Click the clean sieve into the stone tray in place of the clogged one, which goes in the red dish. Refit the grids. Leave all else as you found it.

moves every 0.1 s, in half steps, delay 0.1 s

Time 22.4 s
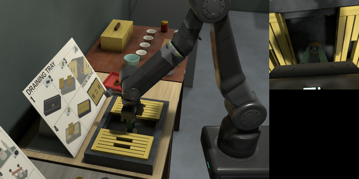C534 R497712492500600500523500597022e554581480

R500446496
R501426490
R498428466
R492452431
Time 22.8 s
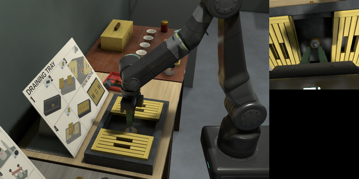C534 R497699490500600500523500597022e562577481

R487478407
R486494399
R487500409
R490500429
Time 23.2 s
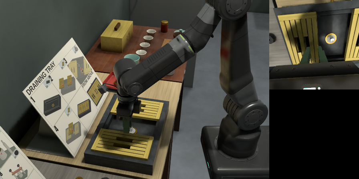C534 R494695471500600500523500597022e565576475

R496500458
R499500484
hold
hold
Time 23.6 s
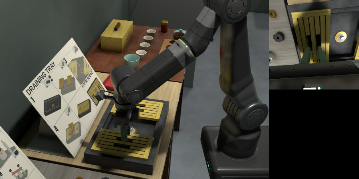C534 R493695463500600500523500597022e564577472

hold
R496502502
R490508503
R488522503
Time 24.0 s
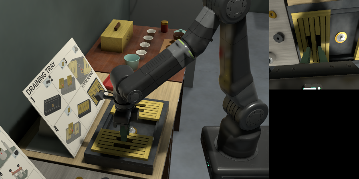C534 R492695464500600500523500597022e563577472

R492532502
R498532502
R500526502
R502520502
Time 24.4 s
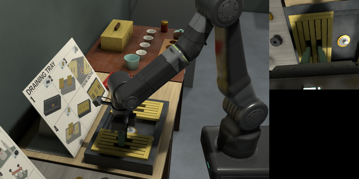C534 R491702464500600500523500597022e558579470

R502514500
hold
hold
R502498500500500500478
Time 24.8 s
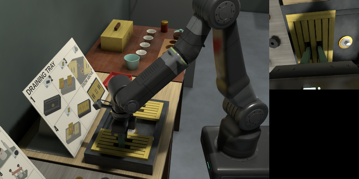C534 R491704464500600500523500597022e556580469

hold
hold
hold
hold
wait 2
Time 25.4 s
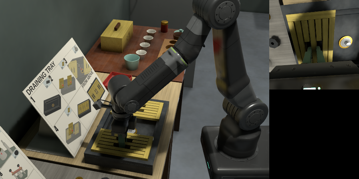C534 R491704464500600500523500597013e556580469

hold
R500492502
R502482504
R507474518
R512470539502500498500
R518476565502500496500
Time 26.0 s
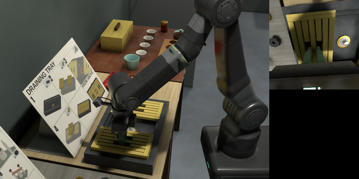C534 R491701465500600500523500597013e558579471

R523484587502500496500
R526492598504500496500
R525496594504500496500
R518506569504500496500
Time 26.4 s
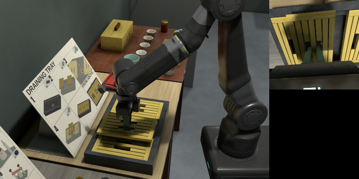C534 R496698485503600502523497597013e563577479

R512516541
R507514516502500498500
hold
R502498500
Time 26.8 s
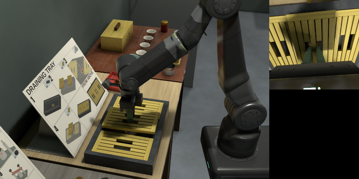C534 R498700492505600503523496597013e561578480

R500498500
hold
hold
R502504500
R500512500
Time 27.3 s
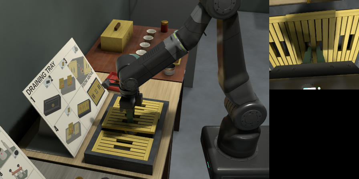C534 R498700493505600503523496597013e561578480

R498514498
R496512496
R498512496500500502500
R500512500498500504500
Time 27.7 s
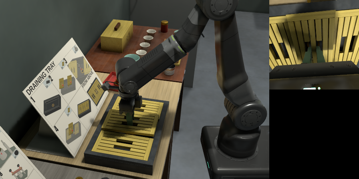C534 R497703492505600503523495597013e558579480

R502512500496500506500
R502512500496500508500
R502510502
R502504502498500502500
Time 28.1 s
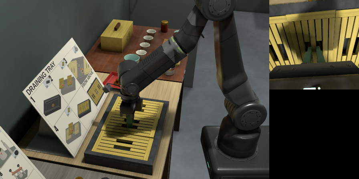C534 R497706492501600501523499597013e557579480

hold
hold
R502500500500500500510
R502500500500500502509
hold
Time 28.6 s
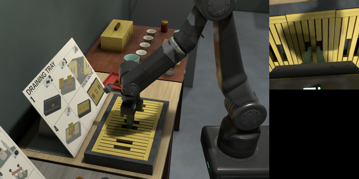C534 R497707492500600500523500597013e557579481

R502500500500500500500
R502496500
R502484500
R502470500
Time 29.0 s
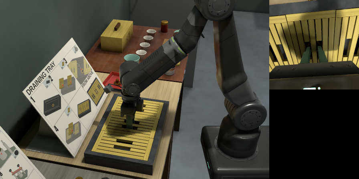C534 R497707492500600500523500597022e557579481

R504452498
R508440498
R518432495
R528432494
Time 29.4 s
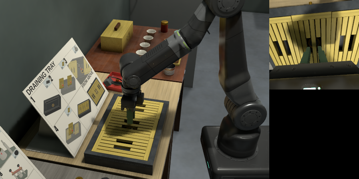C534 R498698492500600500523500597022e565576481

R528446494
R522466495
hold
R504496500
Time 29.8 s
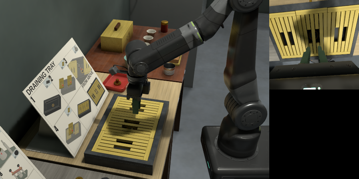C534 R503687491500600500523500597022e577573482

hold
hold
hold
hold
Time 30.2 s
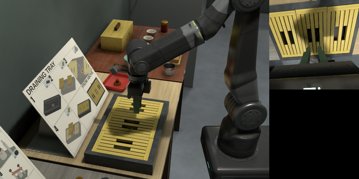C534 R503686491500600500523500597022e578573482

hold
hold
hold
hold
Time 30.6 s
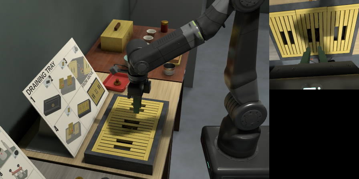C534 R503686491500600500523500597022e578573482

done
